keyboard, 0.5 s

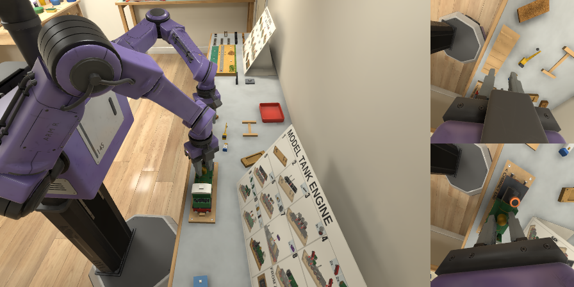R -58 600 515, -1 100 0, 82 1 57, 29. L -48 587 751, 0 100 0, 96 0 28, 33. Base. Camera 701, -2 69 73, 100 3 0

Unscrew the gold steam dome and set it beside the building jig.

R> a1 s1 q25 x26
